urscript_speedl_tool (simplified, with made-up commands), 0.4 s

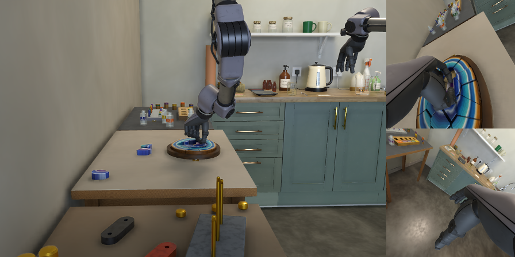R 635 73 1566, 0 100 0, -4 0 100, 96, tips 15 -12 123, 26 105 124, 5 106 125, -16 106 122, -40 102 103. L 25 351 1409, 0 100 0, 49 0 -87, 2, tips 15 -34 109, 22 -59 110, 5 -44 74, -11 -40 66, -27 -38 59. Base. Camera 375, 0 20 98, 100 0 0

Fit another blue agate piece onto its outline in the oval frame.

right: speedl(in_tool([0.000, 0.000, 0.000, 0.00, 0.00, 0.00]), a=5)
right: rq_move(0)
right: set_thumb([0.000, 0.000, 0.000])
right: set_index([0.000, 0.000, 0.000])
right: set_middle([0.000, 0.000, 0.000])
right: set_ring([0.000, 0.000, 0.000])
right: set_little([0.000, 0.000, 0.000])
left: speedl(in_tool([0.000, 0.002, -0.046, 0.00, 0.00, 0.00]), a=5)
left: rq_move(207)
left: set_thumb([0.001, 0.014, -0.003])
left: set_index([0.001, -0.018, -0.002])
left: set_middle([0.000, 0.000, 0.000])
left: set_ring([0.000, 0.000, 0.000])
left: set_little([0.000, 0.000, 0.000])
set_base([0.000, 0.000, 0.000])
